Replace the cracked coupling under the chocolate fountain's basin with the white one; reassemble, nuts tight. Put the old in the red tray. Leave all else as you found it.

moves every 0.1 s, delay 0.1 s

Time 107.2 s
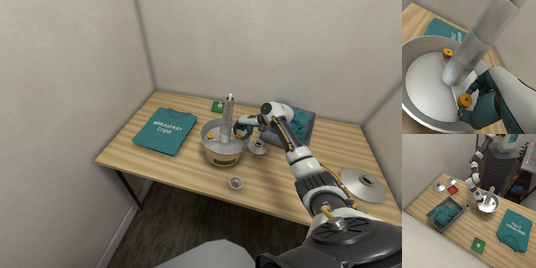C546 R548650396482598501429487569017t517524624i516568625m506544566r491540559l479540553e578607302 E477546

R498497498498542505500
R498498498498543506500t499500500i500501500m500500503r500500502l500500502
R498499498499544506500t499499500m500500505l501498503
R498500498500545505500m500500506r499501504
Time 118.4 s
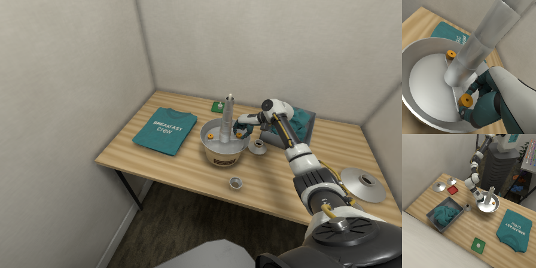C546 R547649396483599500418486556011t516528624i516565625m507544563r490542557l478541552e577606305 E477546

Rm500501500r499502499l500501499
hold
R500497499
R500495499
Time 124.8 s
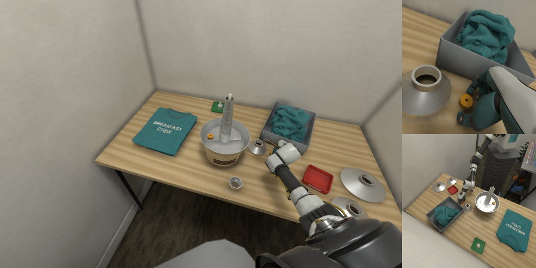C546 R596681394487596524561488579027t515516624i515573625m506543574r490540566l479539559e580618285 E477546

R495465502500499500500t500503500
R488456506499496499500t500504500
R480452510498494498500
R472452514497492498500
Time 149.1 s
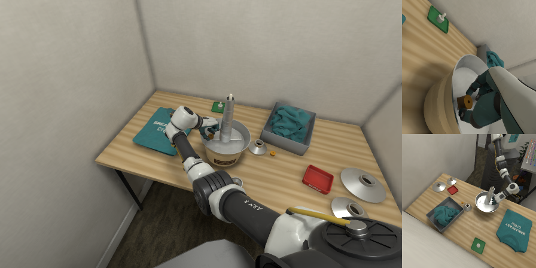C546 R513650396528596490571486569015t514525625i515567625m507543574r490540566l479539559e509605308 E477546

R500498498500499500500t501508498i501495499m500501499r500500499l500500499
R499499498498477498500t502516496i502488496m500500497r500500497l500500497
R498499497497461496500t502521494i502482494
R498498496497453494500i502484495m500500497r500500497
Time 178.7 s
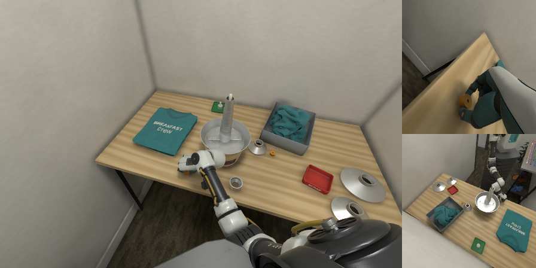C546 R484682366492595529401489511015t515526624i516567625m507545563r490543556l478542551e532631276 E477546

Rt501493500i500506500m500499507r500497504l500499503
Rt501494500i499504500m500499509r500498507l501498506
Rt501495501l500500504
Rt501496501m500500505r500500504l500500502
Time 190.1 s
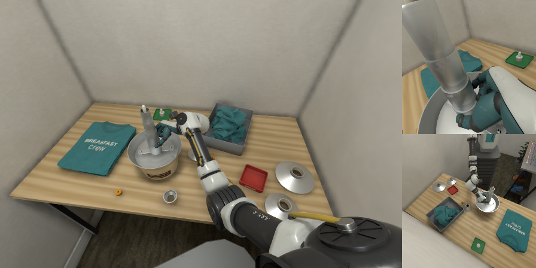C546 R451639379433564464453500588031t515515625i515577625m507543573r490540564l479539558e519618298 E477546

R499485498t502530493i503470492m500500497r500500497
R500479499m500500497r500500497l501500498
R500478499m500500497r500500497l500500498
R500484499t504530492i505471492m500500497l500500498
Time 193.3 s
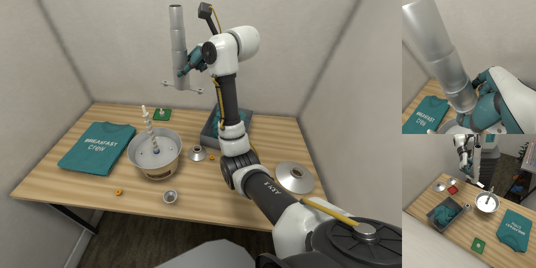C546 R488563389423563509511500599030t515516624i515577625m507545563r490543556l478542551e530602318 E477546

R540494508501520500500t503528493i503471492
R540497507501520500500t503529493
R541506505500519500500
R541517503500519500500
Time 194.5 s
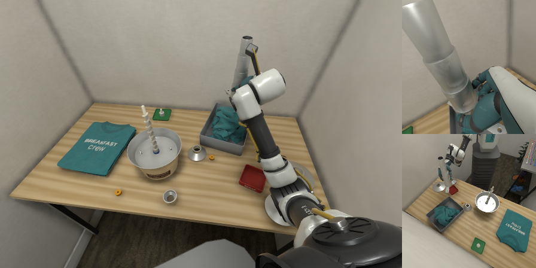C546 R543589399454562564581500558030t514516624i514576625m507545563r490543556l478542551e567616298 E477546

R538537501500516500500t503527494i504473493
R536539501501514500500
R534542500501511500500t503526495i504475494
R531545500500509500500t503525495
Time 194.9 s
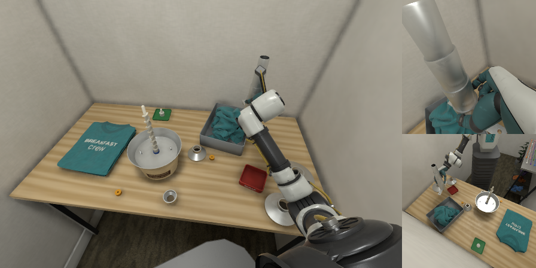C546 R557603400467562571591500542030t515516624i515577625m507545563r490543556l478542551e574617292 E477546

R529546500500508500500
R529546501500507500500i503474494
R529546501500507500500t503527494i503473493
R529546501500507500500t503528494i503472493
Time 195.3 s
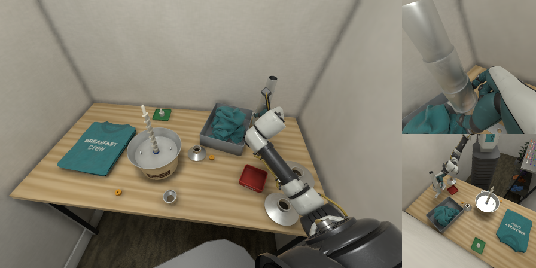C546 R571625401476562575595500530031t515515624i515576625m507545563r490543556l478542551e581618283 E477546

R528547500500507501500
R528546500501506501500
R528545500501506500500
R527543500500506500500i503473493
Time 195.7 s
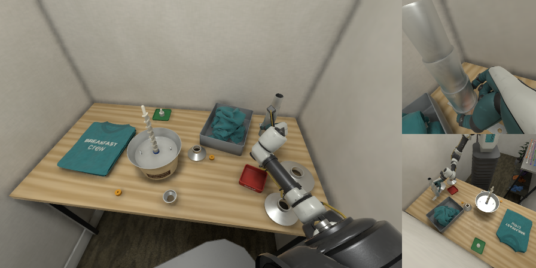C546 R582642402482561577597501522031t514515624i515576625m507545563r490543556l478542551e580619280 E477546

R522536500500506500500
R515525500500504500500
R508512500
R503503499500501500500
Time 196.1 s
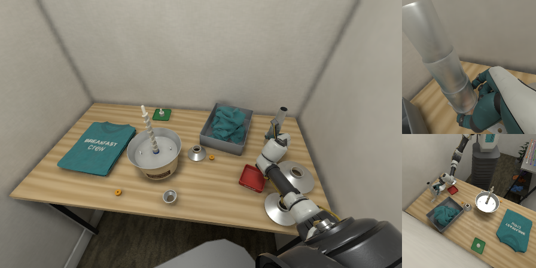C546 R591658402487561578599501515031t514516624i515576625m507545563r490543556l478542551e577621281 E477546

hold
Rt505527494i503474493
hold
R499499499
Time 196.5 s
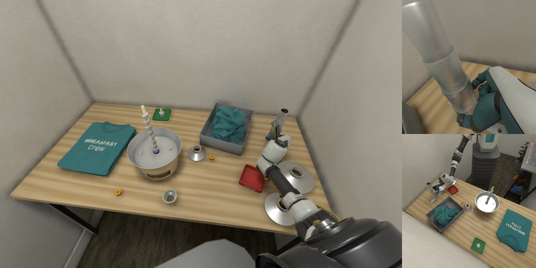C546 R593660403488561578599501515031t515515624i515576625m507545563r490543556l478542551e576621282 E477546

R499507499499500500500
R499516499498500500500t503529494i503473493
R499517499
R499512499t502522496i502479495
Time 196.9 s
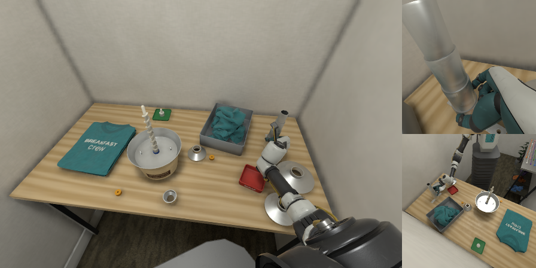C546 R592665402488563577599502514031t516515624i515576625m507545563r490543556l478542551e574622283 E477546

R499506498t501507499i501493499
Rt500499500i500501500
Rt500497500i500503500
R500498499t500495500i500505500
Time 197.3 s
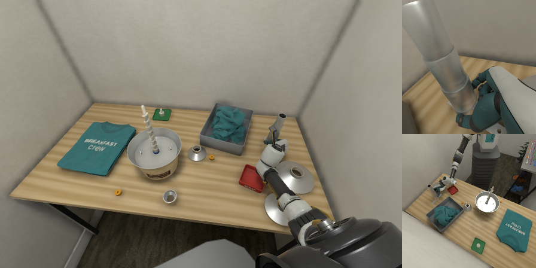C546 R592667402488563577599501515033t515514625i515578625m507545563r490543556l478542551e573622283 E477546

Rt501491500i500510500m500499505r500500503l500498504
Rt500493500i500508500m500498507r500499503l500499503
Rt500496500i500504500m500498507r500498507l501498506
Rt499500500m500500506r500499504l501500503
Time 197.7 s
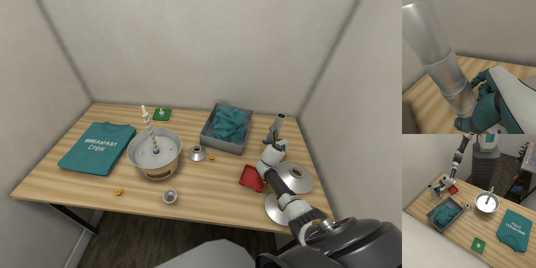C546 R593667403488563577599501515044t516506625i515587625m507544567r490542558l478540553e573622284 E477546

Rm500500505r500500504l500500503
Rt500501500r500500502l500500502
Rr500500502
Rr500500502
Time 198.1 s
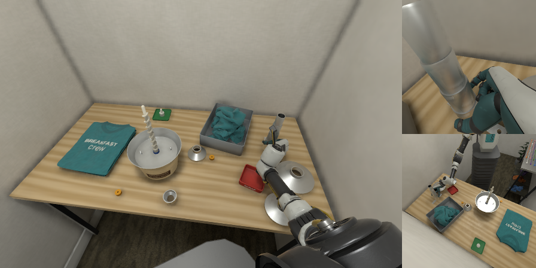C546 R593667402488563577599501515044t515506625i515587625m507543574r490541564l478540558e573622284 E477546

Rr500500502l501500501
hold
Rr500499501
R499498500l500499501
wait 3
R500494495
R501490490
R503484482
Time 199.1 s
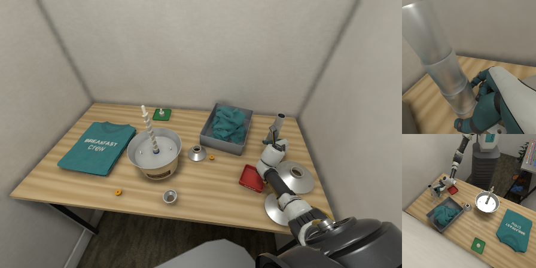C546 R593666402488563577599502515044t515506625i515587625m507543574r490540566l478539560e575622282 E477546

R504479476
R504476473
R503477473
R502481479
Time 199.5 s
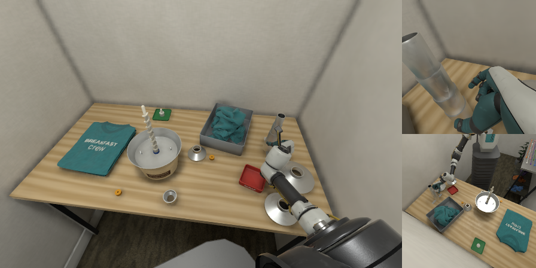C546 R595659392488563577599501514044t515506625i515587625m507543574r490540566l478539560e587618272 E477546

R501487486
R500493493
hold
hold
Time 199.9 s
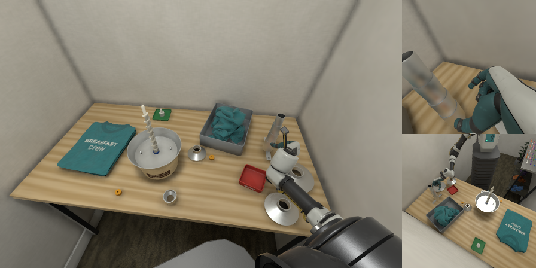C546 R595655387488563577599501515044t515506625i515587625m507543574r490540566l478539560e591616269 E477546

hold
hold
R499499500
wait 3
Ri500501500m500500501
R499499500t500496501i502506501m499501512
Rt500489500i505512500m498510532
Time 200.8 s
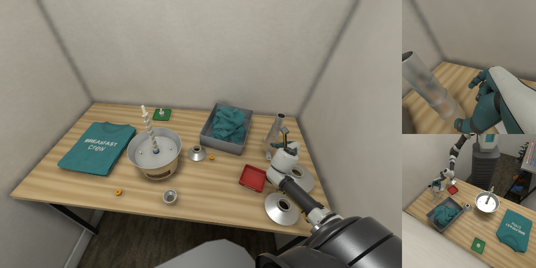C546 R595655387488563577599501515046t515506625i516589626m506543577r490540566l478539560e591616269 E477546

Rt500484499i506516499m499538547
Rt500486498i506512498m500560538
Rm502547519
Rm502529502
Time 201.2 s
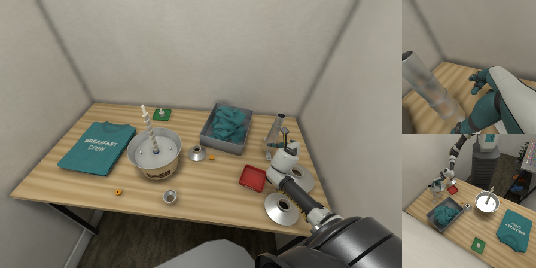C546 R595655387488563577599501515095t515489623i523603625m506595626r490540566l478539560e591616269 E477546

Ri501503499m501511499
hold
R496498499500499499500t500511501i501491500m500488500
R491498496499496499500m500488500
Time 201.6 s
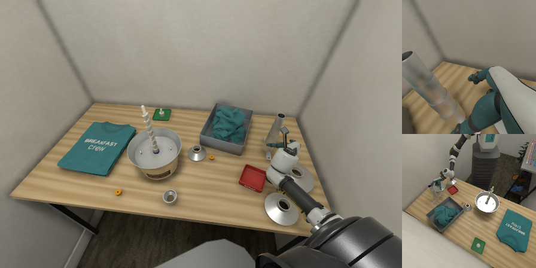C546 R595655387488563577599501515096t515488623i523604625m507605625r490540566l478539560e591616269 E477546

R483498492498492498500t500514501i500489500m500488500
R475497488496487497500t500512500i500491499m500488500
R468496485495484496500t500512500i500489500m500488500
R465496483495482495500t500512500i500489500m500488500
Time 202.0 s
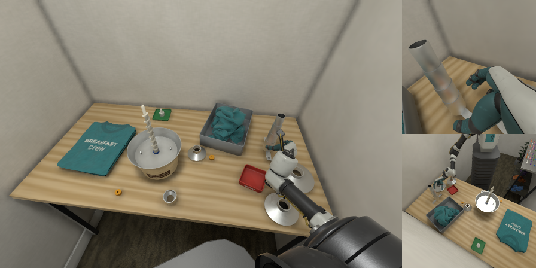C546 R588655384480566572596499527068t515505625i524588625m506588625r490540566l478539560e593615266 E477546

R463496482495481495500t500501500i500499500m500499500
R463496483495481496500t500508500i500497500m500497500r500500499l500500499
R463496483495481496500t500502500i500495500m500495500r500500501l501500500
R463496484495481496500t500503500i500495500m500495500r500500501
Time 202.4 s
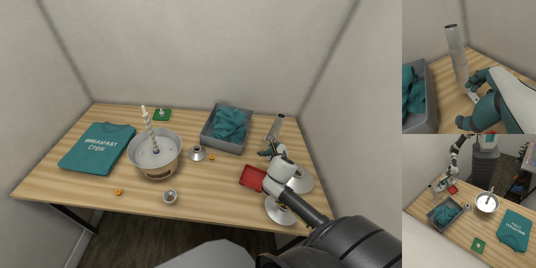C546 R571653375466573559584495554050t515515625i524580626m506580625r490540566l479539559e595614259 E477546

R462496484495481496500t500503500i500495500m500496500r500500501
R462496485495481496500t500511498i500495499m500496499r500500499l500501499
R462495487495481496500t500503500i500498500m500499500r500500499l500501500
R462493492496480497500t500508499i500496499m500496499l500500499
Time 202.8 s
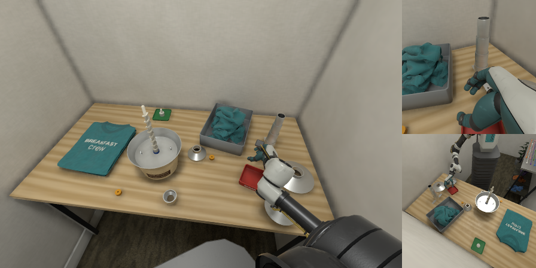C546 R556653368457579544567495574038t515522624i524574625m506574625r490540566l479539559e594616256 E477546

R461490497498480498500t500496501i500502501m500501501l500500501
R461489501499479499500i500501500
R461488503499479499500
R462488503499480500500i500501500m500501500
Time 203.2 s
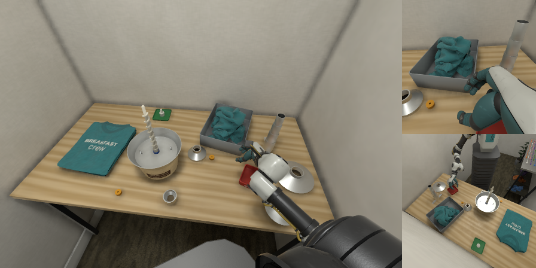C546 R540649367448581528543496590042t515519625i524575625m506575626r490540566l479539560e589619258 E477546

R461487503499480500500
R461487503499480500500
R460487503499479499500
R461488503499479499500
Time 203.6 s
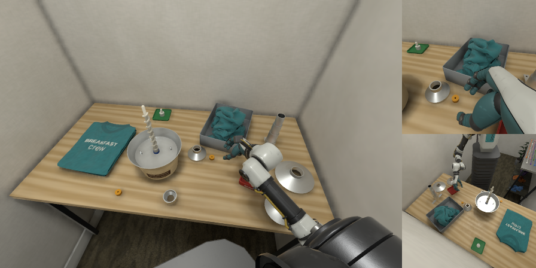C546 R527645368443581514520497598043t515518625i524576626m506576626r490540566l479539560e583623263 E477546

R461488504499480500500
R461488504499480500500
R459488505500480499500
R456489508500480498500
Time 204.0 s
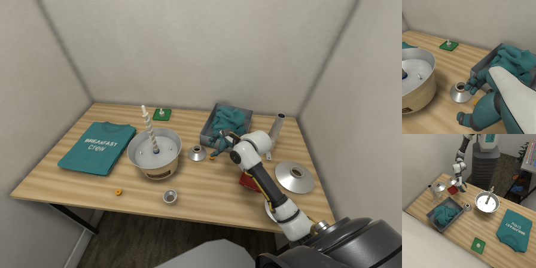C546 R511641369442582496492499600043t515518625i524576626m506576626r490540566l479539560e572626273 E477546

R453490512501480497500
R451490516502481496500
R450490519502481496500
R449490519502481496500
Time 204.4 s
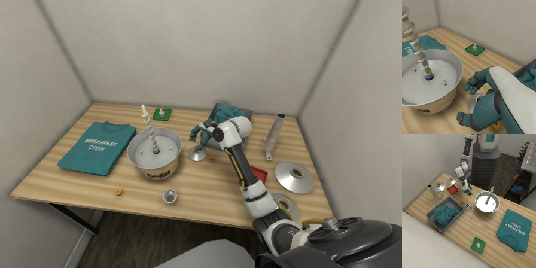C546 R490637374450584481462498592043t515518625i524576626m506576626r490540566l479539560e545627289 E477546

R448490519502480495500
R448490518503481495500
R450489517503481496500
R452490516503482496500
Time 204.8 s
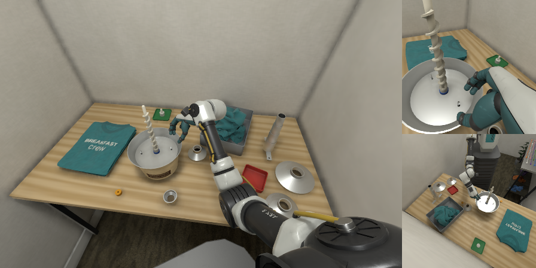C546 R472634381460587472441499580043t515518625i524576626m506576626r490540566l479539560e528619300 E477546

R460491513502485496500
R470494509502489497500
R483496505501494498500
R493497501
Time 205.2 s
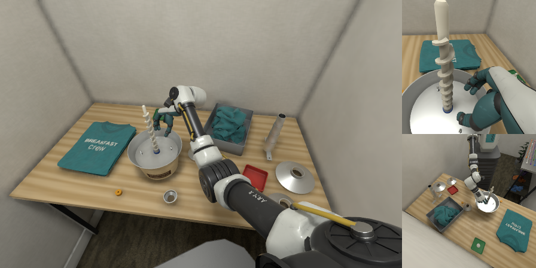C546 R458632386471590467425501566043t515518625i524576626m506576626r490540566l479539560e513603312 E477546

hold
hold
hold
hold
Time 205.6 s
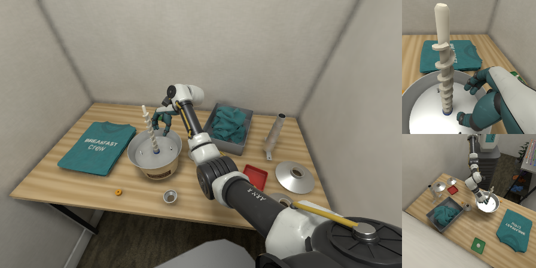C546 R457632386471590467425501567043t515518625i524576626m506576626r490540566l479539560e513603312 E477546

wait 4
R498504496
R495511494
R492520490
R489525488
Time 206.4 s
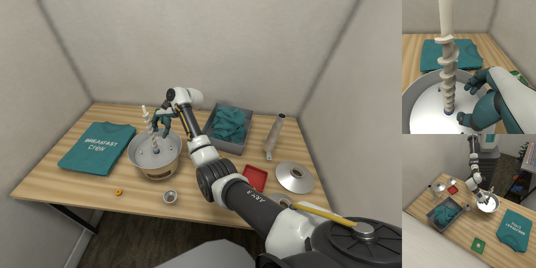C546 R456635385471590467425501567043t515518625i524576626m506576626r490540566l479539560e512604311 E477546

R489528487
R490526489t500501500i500499500m500499500
R492523490t500507499i500497499m500497499l500500499
R492519491t500503500i500497500m500497500l500499500
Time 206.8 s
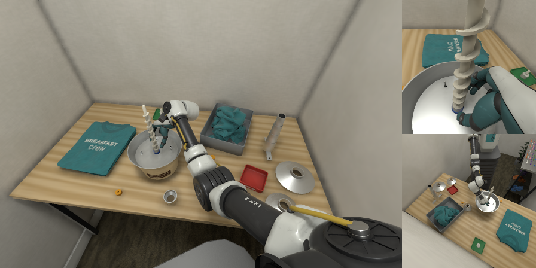C546 R453646381471590467425501567042t515518625i524576626m506575626r490540566l479539560e511607307 E477546

R494513493t500508499i500496500m500496499l500500499
R496508495t500499500i500501500m500501500l501500500
R498503497t500498500i500499500m500501500r500500501
Ri500501500
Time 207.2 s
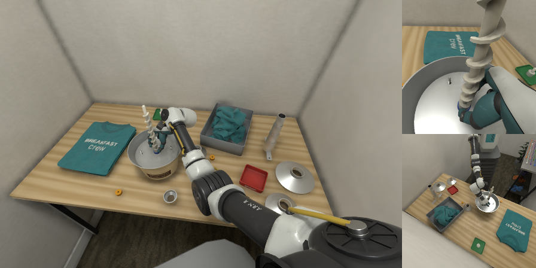C546 R450652379471590467425501567034t515524624i524573625m506573625r490540566l479539559e510609305 E477546

hold
R500498499t500506500i500495500m500495500
Rt500512500i500488500m500488500
Rt500512500i500488500m500488500
Rt500501500i500499500m500499500
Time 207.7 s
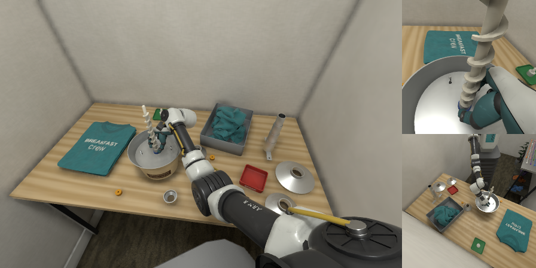C546 R450652378471590467425501567023t515528624i524566626m507566625r490540566l479539559e510609304 E477546

Rt501506498i499498499m500499499r500500498l500500499
Rt501515495i499495498m499496497r500500497l500500497
Rt502519493i499491497m499492496
R500496499t501517495r500500497
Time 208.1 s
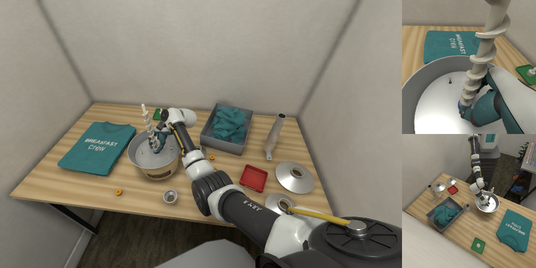C546 R450652378471590467425501567020t515530624i524565625m506565625r490540565l479539558e510609304 E477546

R499493499t501517495i498490497m500492498r500500497l501500498
R499488499l501501498
R499484499r500500497l501501498
R499481499r500500497l500500498
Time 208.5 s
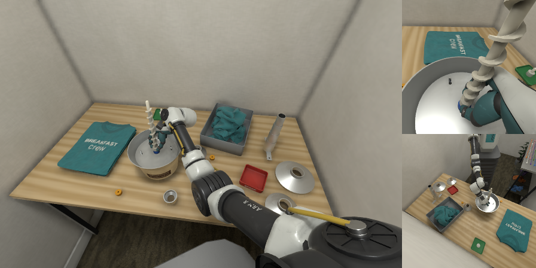C546 R450650378471590467425501567017t515532624i523564625m506564625r490540561l479540555e509609304 E477546

R499479499
R499478498r500501497l500500498
R500480498
R500485498
